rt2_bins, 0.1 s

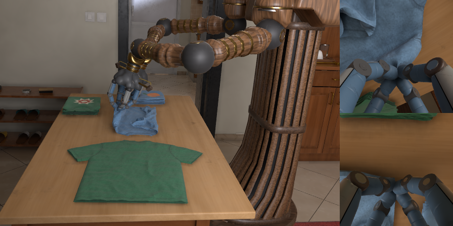R 664 -134 58, 38 -2 -92, -63 -74 -24, 4, tips 0 -14 175, 7 -2 171, 0 10 173, -11 1 173. L 698 141 95, 32 0 -95, -19 98 -7, 7, tips 0 14 174, 11 2 172, 0 -12 173, -12 0 173. Base. Camera 662 1616 584, -13 -94 -33, -99 11 5

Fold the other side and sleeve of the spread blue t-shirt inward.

0 125 127 128 128 124 128 255 128 128 128 128 128 128 128 128 128 128 128 128 123 128 127 128 124 128 255 128 128 128 128 128 128 128 128 128 128 128 128 128 128 128
